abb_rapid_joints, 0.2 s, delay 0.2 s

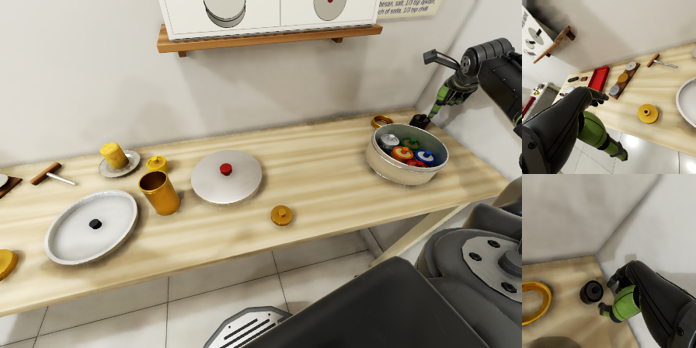R joints 74 86 -66 56 61 -64 40, 383 -796 77, 3 -3 -100, 41 -91 4, 20, tips 15 22 124, 15 71 125, 6 44 74, -10 40 66, -22 39 60. L joints 109 89 -78 123 74 -96 56, 383 423 196, 3 1 -100, -89 -46 -3, 96, tips 15 12 123, 21 -106 124, 4 -106 125, -13 -107 122, -28 -104 102. Torso joints 306. Base. Camera 90 -35 451, 59 -29 -75, -44 -90 0
T_ROB_R: MoveAbsJ [73.9,86.2,-66.3,56.3,61.2,-63.7,39.7], vmax, fine, tool0;
T_ROB_R: g_MoveTo 20.1;
T_ROB_R: Set_thumb [15.2,22.3,124.2];
T_ROB_R: Set_index [15.4,71.3,125.1];
T_ROB_R: Set_middle [6.2,43.6,73.9];
T_ROB_R: Set_ring [-9.7,40.2,65.8];
T_ROB_R: Set_little [-21.6,39.2,59.7];
T_ROB_L: MoveAbsJ [109.0,89.1,-77.6,123.4,73.8,-95.8,56.1], vmax, fine, tool0;
T_ROB_L: g_MoveTo 96.0;
T_ROB_L: Set_thumb [15.1,12.0,123.1];
T_ROB_L: Set_index [21.1,-105.6,124.2];
T_ROB_L: Set_middle [4.0,-106.2,125.3];
T_ROB_L: Set_ring [-12.6,-106.9,121.5];
T_ROB_L: Set_little [-28.1,-104.4,102.2];
Set_torso [305.8];
Set_base [0.0,0.0,0.0];

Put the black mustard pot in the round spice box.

T_ROB_R: MoveAbsJ [72.8,81.8,-66.5,49.9,61.1,-60.6,38.5], vmax, fine, tool0;
T_ROB_R: g_MoveTo 19.8;
T_ROB_R: Set_thumb [15.3,22.2,124.2];
T_ROB_R: Set_index [15.1,71.3,124.9];
T_ROB_R: Set_middle [5.8,43.9,73.8];
T_ROB_R: Set_ring [-9.8,40.1,65.4];
T_ROB_R: Set_little [-21.4,39.1,59.7];
